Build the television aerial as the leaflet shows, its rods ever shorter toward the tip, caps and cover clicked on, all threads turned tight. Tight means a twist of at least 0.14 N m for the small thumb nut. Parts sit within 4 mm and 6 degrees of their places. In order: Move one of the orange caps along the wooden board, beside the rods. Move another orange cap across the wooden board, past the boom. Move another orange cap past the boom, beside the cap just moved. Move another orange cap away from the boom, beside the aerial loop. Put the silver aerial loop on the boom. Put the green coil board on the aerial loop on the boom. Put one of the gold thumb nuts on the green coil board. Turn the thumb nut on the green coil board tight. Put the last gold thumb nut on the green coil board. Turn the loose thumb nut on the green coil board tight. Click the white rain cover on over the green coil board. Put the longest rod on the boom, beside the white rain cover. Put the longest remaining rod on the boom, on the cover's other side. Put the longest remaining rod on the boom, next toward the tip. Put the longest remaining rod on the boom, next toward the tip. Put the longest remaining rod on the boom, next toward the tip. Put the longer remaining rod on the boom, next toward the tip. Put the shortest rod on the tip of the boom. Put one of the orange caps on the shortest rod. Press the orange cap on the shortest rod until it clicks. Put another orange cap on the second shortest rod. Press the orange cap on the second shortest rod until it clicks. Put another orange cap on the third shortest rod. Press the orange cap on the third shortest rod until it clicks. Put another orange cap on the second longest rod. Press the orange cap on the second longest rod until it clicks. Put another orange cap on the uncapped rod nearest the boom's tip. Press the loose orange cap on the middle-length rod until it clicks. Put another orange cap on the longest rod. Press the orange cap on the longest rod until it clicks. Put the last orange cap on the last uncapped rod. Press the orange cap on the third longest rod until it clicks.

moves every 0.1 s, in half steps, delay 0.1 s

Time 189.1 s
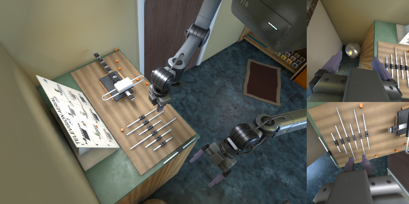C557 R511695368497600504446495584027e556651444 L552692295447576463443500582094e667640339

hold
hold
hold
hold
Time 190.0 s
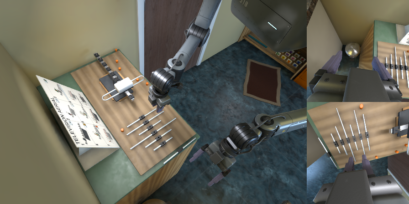C557 R510699367495600503446495584027e557651444 L551692295447576463442500582094e667640339

R497576464487492510500
R494580459489492512500
R494578459489492512500
R494570464487492510500
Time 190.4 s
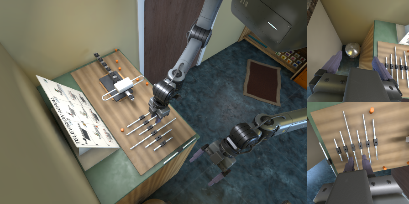C557 R509716359488599494441498581027e558651440 L551692295448576463442500582094e667640339

R496550474490494506500
R498530485493498504500
R497514492
hold
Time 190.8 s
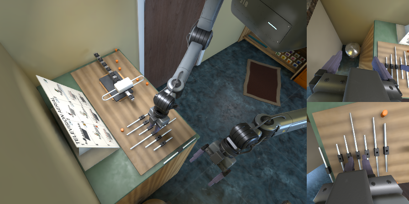C557 R508725354484598488439500579027e559650438 L551692295447576463442500582094e667640339

hold
hold
R500514500
R497528499
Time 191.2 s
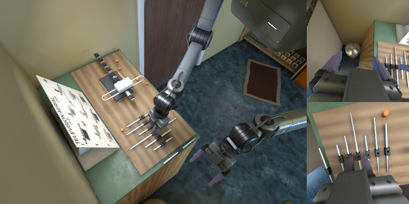C557 R508727354484598488439500579027e559650437 L551692295447576463442500582094e667640339

R497536499
R497540499
R500536500
R500526500
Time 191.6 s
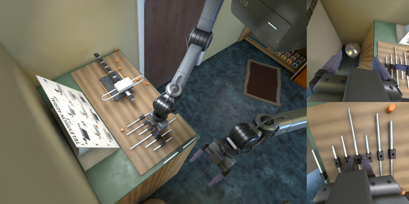C557 R507735354484598488439500579027e558650434 L551692295447576463442500582094e667640339

R500514500
hold
R501500502
R501500502498500501473
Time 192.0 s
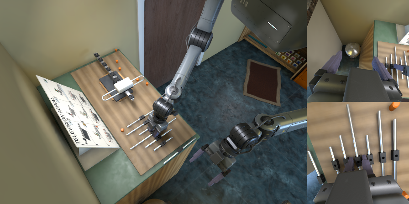C557 R507737354484598487439500579027e558649434 L551692295447576463442500582094e667640339

R500502500
hold
hold
R500500500
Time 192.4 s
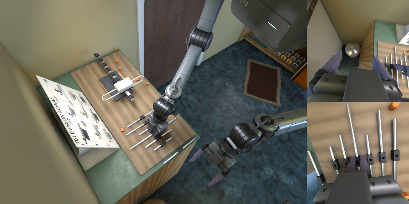C557 R507737354483598487439500579015e558649434 L551692295447576463442500582094e667640339

hold
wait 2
R500486500
R498470504
R489452516
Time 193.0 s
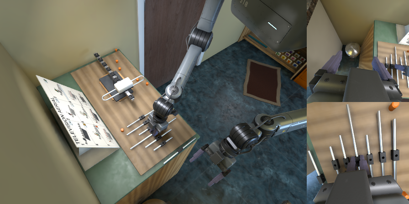C557 R507735354483598487439500579015e558650435 L551692295447576463442500582094e667640339

R475436532
R461434548
R454442559
R450448564
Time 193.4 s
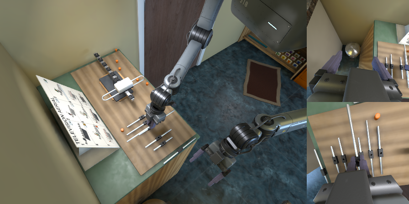C557 R501722362483598487439501579015e560652444 L551692295447576463442500582094e667640339

R449452567
R448454568
R446456569
R446456569
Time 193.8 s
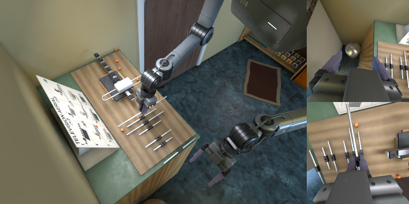C557 R490711377483598487439501579015e562652449 L551692295447576463442500582094e667640339

R448458568
R452470563
R460484553
R473500533501500502500
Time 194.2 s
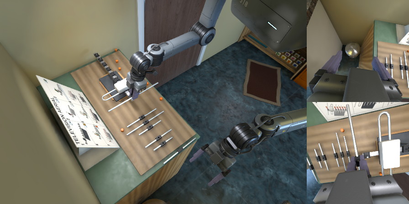C557 R480703390484598486439501579015e563652449 L551692295447576463442500582094e667640339

R486512516
R496512505
hold
hold
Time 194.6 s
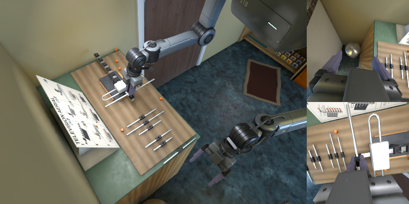C557 R476705394483598487439500579015e563652449 L551692295447576463442500582094e667640339

hold
R500506500
R500514500
R500516500
R500514500
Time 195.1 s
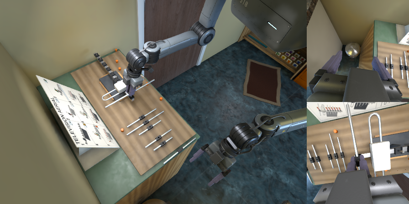C557 R476707394483598487439500579015e563652449 L551692295447576463442500582094e667640339

R500520500
R500526500
R500524500
R500516500
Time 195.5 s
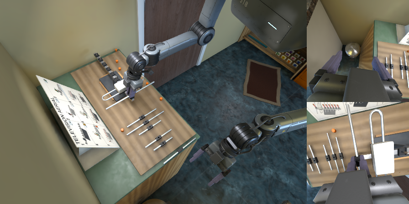C557 R476711394483598487439500579015e562652449 L551692295447576463442500582094e667640339

hold
R500502500
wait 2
R500500500500500500510
R500500500500500500509
hold
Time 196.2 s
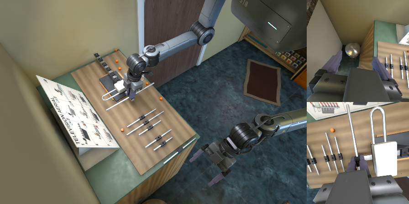C557 R476713394483598487439500579015e562652449 L551692295447576463442500582094e667640339

hold
hold
hold
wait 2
R500482500
